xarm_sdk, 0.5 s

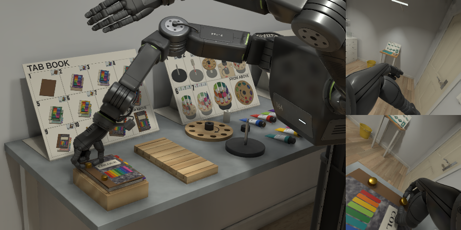R 642 -118 61, -1 -1 -100, 97 24 -2, 11, tips 13 22 90, 15 55 91, 6 36 59, -8 34 53, -18 32 48. L 627 47 490, 66 -54 -53, -63 -77 0, 81, tips 13 10 103, 18 -89 104, 3 -90 105, -11 -90 102, -24 -88 86. Base. Camera 791 1031 643, -29 -89 -35, -95 30 4
right.set_servo_cartesian([641.9, -118.0, 61.1, -179.1, 0.1, 104.0])
right.set_gripper_position(117)
right.move_thumb(13.2, 22.0, 90.4)
right.move_index(15.1, 55.0, 91.0)
right.move_middle(5.7, 36.4, 59.4)
right.move_ring(-8.2, 33.5, 53.0)
right.move_little(-17.6, 32.3, 47.9)
left.set_servo_cartesian([627.1, 47.3, 490.3, 179.9, -58.0, -39.4])
left.set_gripper_position(850)
left.move_thumb(12.7, 10.3, 103.3)
left.move_index(17.7, -89.0, 104.3)
left.move_middle(3.3, -89.5, 105.3)
left.move_ring(-10.5, -90.1, 102.1)
left.move_little(-23.6, -87.9, 85.7)
base.move(0.0, 0.0, 0.0)

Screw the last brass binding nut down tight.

right.set_servo_cartesian([644.6, -118.6, 61.7, -179.9, -0.3, 109.9])
right.set_gripper_position(0)
right.move_thumb(15.1, 31.4, 87.4)
right.move_index(16.5, 44.0, 87.6)
right.move_middle(5.7, 36.3, 61.2)
right.move_ring(-8.2, 33.5, 54.8)
right.move_little(-17.6, 33.3, 49.8)
left.set_servo_cartesian([627.7, 47.6, 490.1, 179.9, -58.0, -39.3])
